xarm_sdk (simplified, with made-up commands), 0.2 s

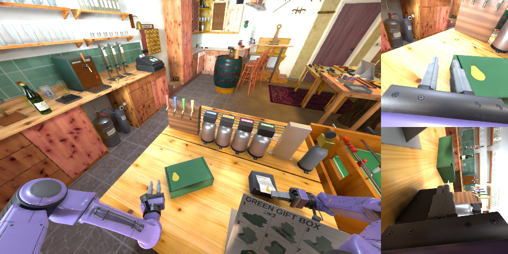R 334 -485 101, 44 88 -17, 8 14 99, 0. L 482 96 141, 97 -2 -22, -2 -100 -1, 26. Base. Camera 136 -18 766, 76 -15 -63, -19 -98 0
right.set_servo_cartesian([334.5, -485.0, 100.9, 99.5, -0.6, 153.6])
right.set_gripper_position(1)
left.set_servo_cartesian([482.4, 95.7, 141.5, -178.0, -77.1, -3.4])
left.set_gripper_position(234)
base.move(0.0, 0.0, 0.0)

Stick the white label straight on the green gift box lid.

right.set_servo_cartesian([346.0, -455.8, 150.1, 101.5, -0.2, 156.0])
right.set_gripper_position(0)
left.set_servo_cartesian([500.4, 75.0, 140.5, -176.0, -66.1, -12.3])
left.set_gripper_position(424)
base.move(-0.1, 0.0, 0.0)
